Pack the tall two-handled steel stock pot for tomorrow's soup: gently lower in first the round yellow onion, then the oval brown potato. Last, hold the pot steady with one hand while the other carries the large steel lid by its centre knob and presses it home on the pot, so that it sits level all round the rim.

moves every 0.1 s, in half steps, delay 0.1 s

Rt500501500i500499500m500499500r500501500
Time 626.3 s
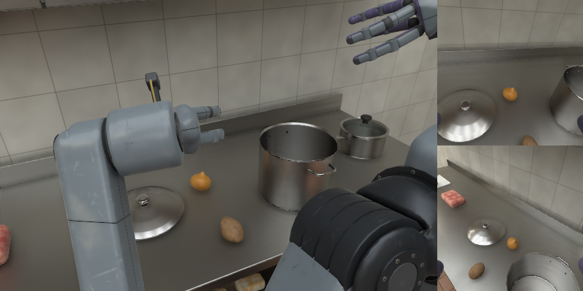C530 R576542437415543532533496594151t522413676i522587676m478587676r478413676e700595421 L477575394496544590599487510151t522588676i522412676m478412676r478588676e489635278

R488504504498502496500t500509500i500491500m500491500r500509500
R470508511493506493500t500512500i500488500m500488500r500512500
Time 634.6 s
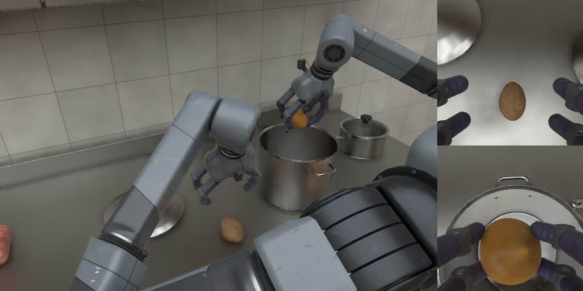C530 R557610476480590538593505538046t523465676i522530675m478536675r478470675e668589441 L503630417490590542592492539089t522555676i522446676m478446676r478554676e456606304

L519578501491498499500
L505564506
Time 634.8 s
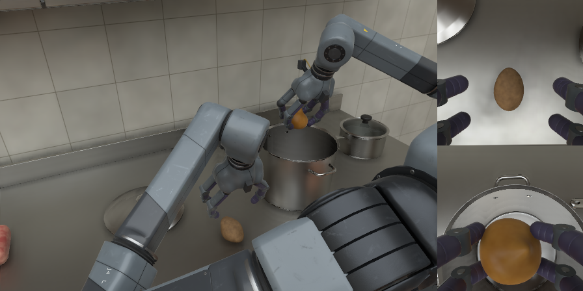C530 R557610477480591538593505537046t523465676i522530675m478536675r478470675e668589441 L506637416490592538591493541089t522555676i522446676m478446676r478554676e458610306

L498548506
L498526506
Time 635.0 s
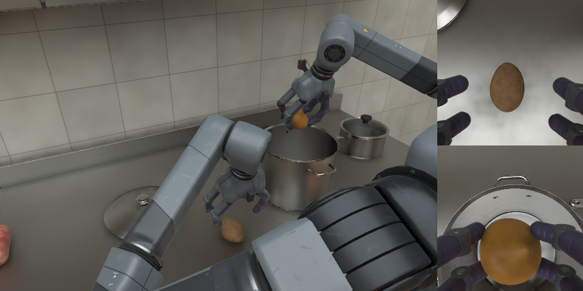C530 R557610477481591538593504537046t523465676i522530675m478536675r478470675e668589441 L507647416490593535591494542089t522555676i522446676m478446676r478554676e459612306

hold
L500500500
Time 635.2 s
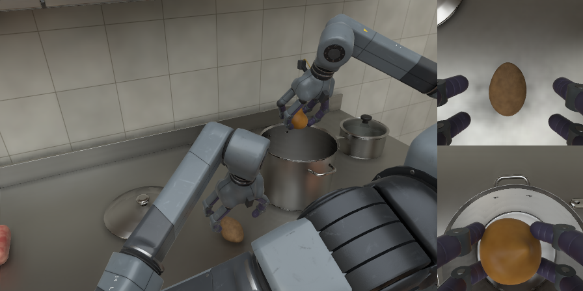C530 R557610476481591538593504537046t523465676i522530675m478536675r478470675e668589441 L507650417490593535591494541089t522555676i522446676m478446676r478554676e459612306

hold
Lt500499499i500502500m500502500r500498500
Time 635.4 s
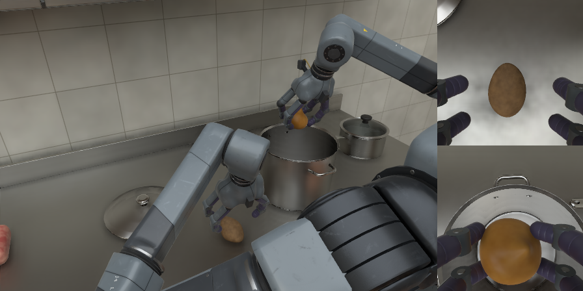C530 R557610477481591538593504537046t523465676i522530675m478536675r478470675e668589441 L507650417490593535591494541089t522555676i522446676m478446676r478554676e459612306

R501508496497500498500 L500514500t500490499i500505500m500505500r500495500
R504522491491500496500i501481494m501479494r501517495 L498536503t500490500
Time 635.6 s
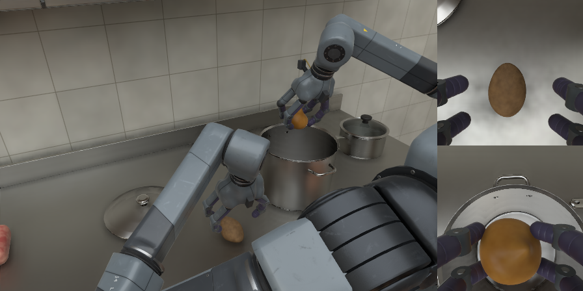C530 R557610476481591537593504537046t523465676i522530675m478536675r478470675e668589441 L507651417490593536591494541087t522554676i522447676m478447676r478553676e459612306

R507542483483500493500 L495554507t500495500i500505500m500505500r500495500e510516490
R509558477476500488500 L496564509t500497500i500505500m500505500r500495500
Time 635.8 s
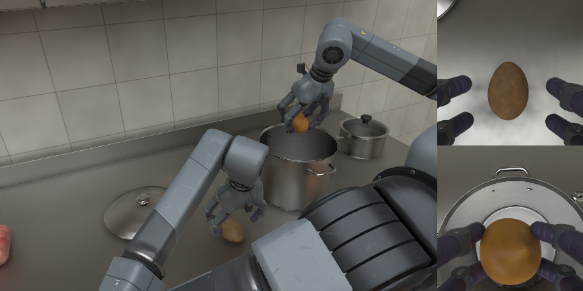C530 R558612475482592535593504537046t523465676i522530675m478536675r478470675e668589441 L507654417490593535591494542078t522547676i522450676m478450676r478550676e459613305

R511570471471500485500 L498558510t500499500i500505500m500505500r500495500
R509572470470500484500 L498540510t500496500i500504500m500504500r500496500
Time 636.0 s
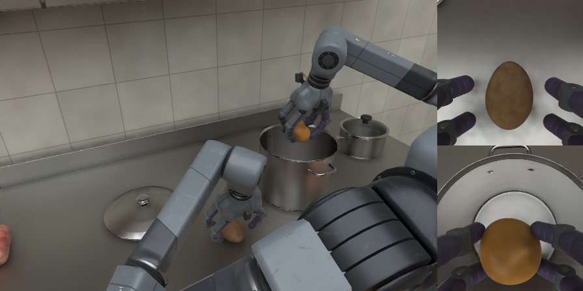C530 R559621472487596524593503537046t523465676i522530675m478536675r478470675e667592441 L506663419490593535591494542073t522545676i522453676m478453676r478547676e461615304

R511576471471500485500 L498520506500498500500t500499500i500501500m500501500r500499500
R508580474475500487500 L499506502i500501500m500501500r500499500
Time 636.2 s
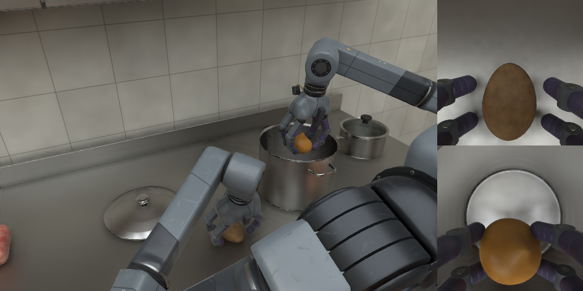C530 R560629468493599512593502537046t523465676i522530675m478536675r478470675e665594441 L506667420490593535591494542069t522543676i522455676m478455676r478545676e462617304

R508584479481500489500 Lt500501500
R506584487490500493500 Lt500501500
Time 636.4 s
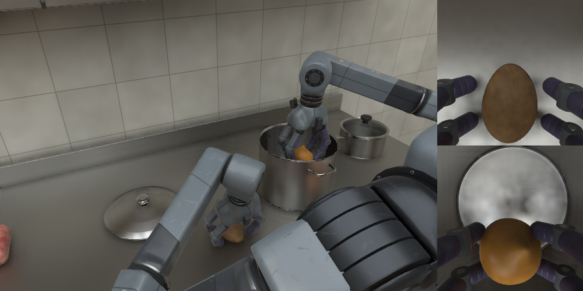C530 R561639465498600503593501536046t523465676i522530675m478536675r478470675e663597440 L506667420490593535590494542069t522543676i522455676m478455676r478545676e462617304

R503584495495500497500
R501580498
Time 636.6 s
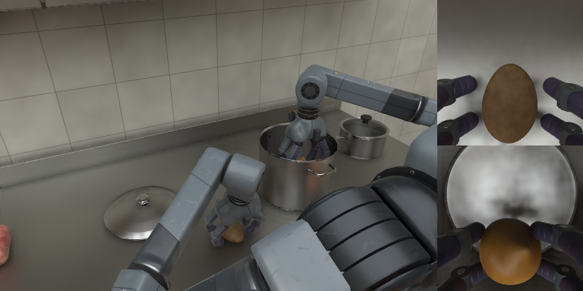C530 R562648464500600500593500536046t523465676i522530675m478536675r478470675e663600439 L506667420490593535590494542069t522544676i522455676m478455676r478545676e462617304

R500562497
R500542500
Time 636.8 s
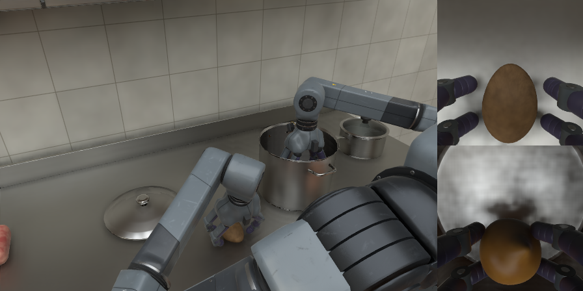C530 R562655464501600499593500536046t523465676i522530675m478536675r478470675e663603438 L506667420490593535590494542069t522544676i522455676m478455676r478545676e462617304

R500526500
R501520498
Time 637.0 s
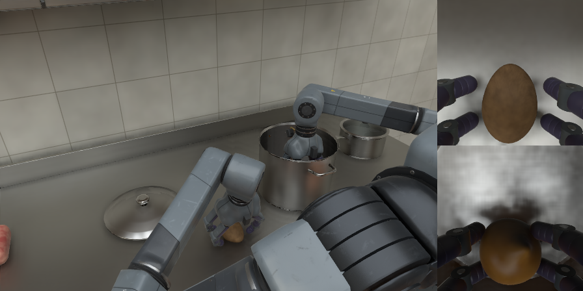C530 R562661464501600500593500536046t523465676i522530675m478536675r478470675e664605437 L506667420490593535590494542069t522544676i522455676m478455676r478545676e462617304

R500512500
R500504500
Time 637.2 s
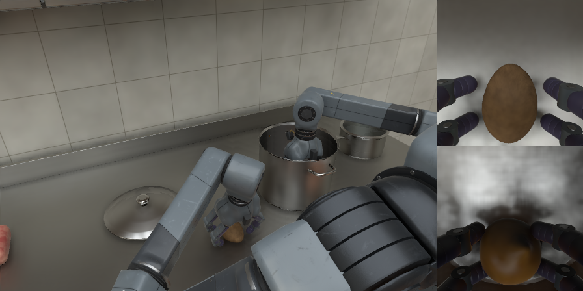C530 R562663464500600500593500536046t523465676i522530675m478536675r478470675e664605437 L506667420490593535590494542069t522544676i522455676m478455676r478545676e462617304

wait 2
Rt499509498i501487497m501486497r501511498 Lt500495500i500505500m500505500r500495500
Rt500502500i500497500m500497500r500503500
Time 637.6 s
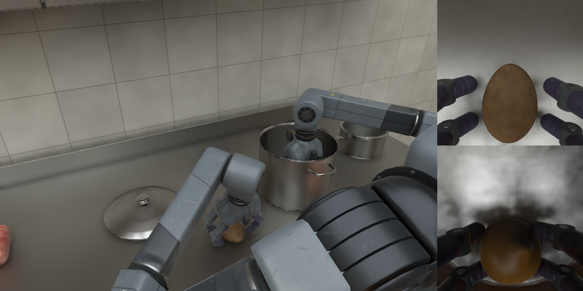C530 R562663464500600500593500536046t523465676i522530675m478536675r478470675e664606437 L506667420490593535590494542069t522544676i522455676m478455676r478545676e462617304

Rt500499500i500501500m500501500r500499500 Lt500495500i500505500m500505500r500495500
R500494500t500498500i500502500m500502500r500498500e501506496 Lt500495500i500505500m500505500r500495500
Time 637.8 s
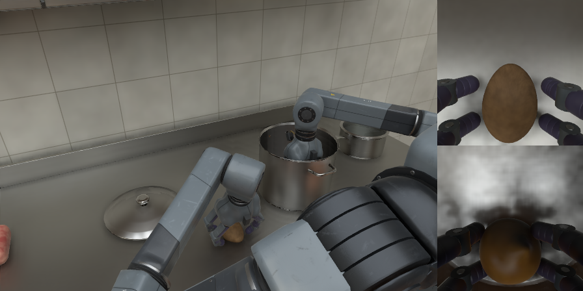C530 R562663464500600500593500536047t523465676i522531676m478536676r478469676e664605437 L506667420490593535590494542062t522540676i522459676m478459676r478541676e462617304

R500478500t500497500i500503500m500503500r500497500 Lt500495500i500505500m500505500r500495500
R501458498t500495500i500507500m500505500r500494500 Lt500495500i500505500m500505500r500495500
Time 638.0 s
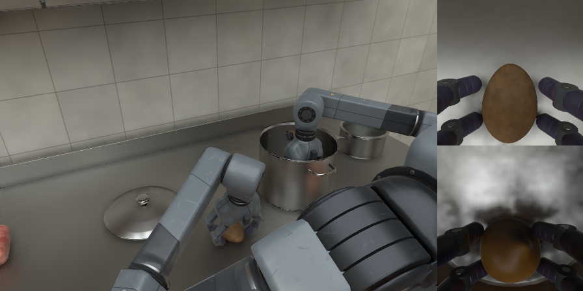C530 R562663464500600500593500536049t523463676i522532676m478538676r478468676e664606436 L506667420490593535590494542058t522538676i522461676m478461676r478539676e462617304

R501432498t500492500i500513500m500508500r500486500 Lt500495500i500505500m500505500r500495500
R502410501502500501500i500511500m500506500 Lt500495500i500505500m500505500r500495500
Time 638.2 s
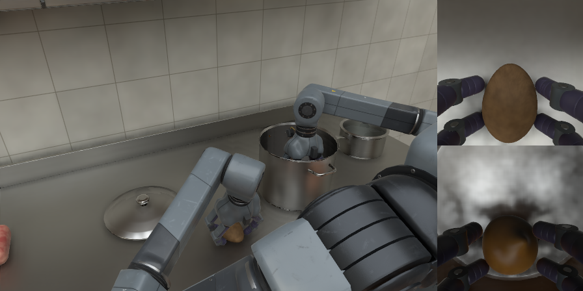C530 R562659464500600500593500536054t523461676i522534676m478540676r478466676e664605437 L506667420490593535590494542051t522535676i522464676m478464676r478536676e462617304

R498400506505500503500r500492500 Lt500501500i500505500m500499500r500501500
R496400512513500506500r500498500 Lt500501500i500505500r500501500
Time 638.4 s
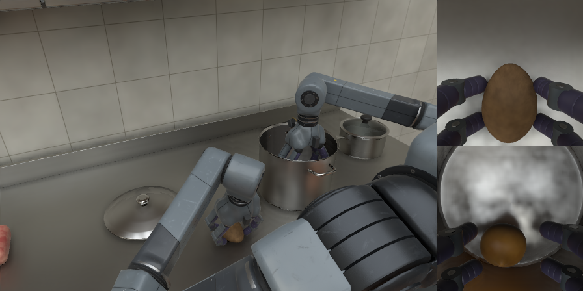C530 R562649464500600501593500536067t523456676i522543676m478544676r478457676e664602438 L506667420490593535590494542046t522532676i522467676m478465676r478535676e462617304

R492410521521500512500 L500500500t500496499i500504499m500506499r500494499
R489422529529500515500 L500496500t500489498i500512497m500515497r500485497
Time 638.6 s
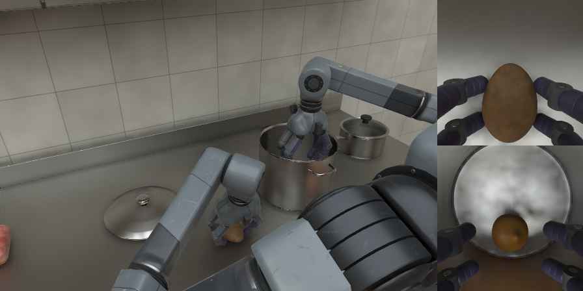C530 R562640465498600503593501536070t523455676i522545676m478545676r478454676e664598440 L506667420490593535590494542046t522533676i522468676m478464676r478535676e462617304

R490428532532502517500 L503480500t500484496i500520494m500523494r500477494
R492430536531500519500 L502458501t500484495i500522493m500523493r500477493
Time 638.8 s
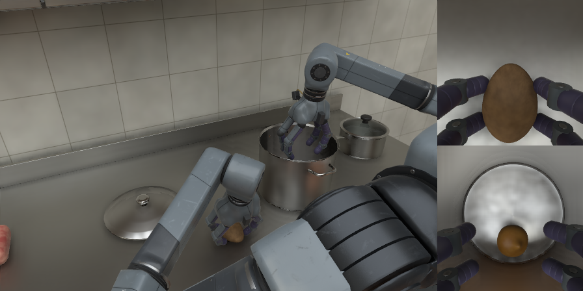C530 R560629469491598516593502537071t523455676i522545676m478545676r478454676e666595440 L506667420490593535590494542043t522532676i522469676m478466676r478534676e462617304

R499430550518498523500 L502432504500502500500
R505434562506494526500 L506414512e496500534
